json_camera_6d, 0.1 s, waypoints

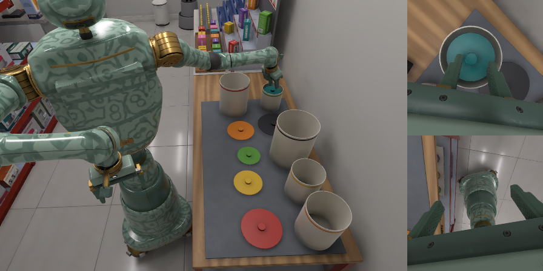R -237 164 733, 4 69 73, -92 31 -25, 110. L 387 -282 1371, 33 51 80, 51 62 -60, 40. Base. Camera 982, -4 -69 -72
{"right": {"position": [-0.237, 0.164, 0.733], "rotation": [0.393, 0.657, -0.643, -0.919, 0.309, -0.246], "gripper": 0.110}, "left": {"position": [0.387, -0.282, 1.371], "rotation": [0.797, -0.601, 0.053, 0.505, 0.617, -0.603], "gripper": 0.040}, "base": [0.000, 0.000, 0.000]}

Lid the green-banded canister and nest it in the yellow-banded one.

{"right": {"position": [-0.238, 0.165, 0.733], "rotation": [0.392, 0.658, -0.643, -0.919, 0.309, -0.245], "gripper": 0.110}, "left": {"position": [0.369, -0.272, 1.329], "rotation": [0.793, -0.606, 0.064, 0.514, 0.609, -0.604], "gripper": 0.043}, "base": [0.000, 0.000, 0.000]}
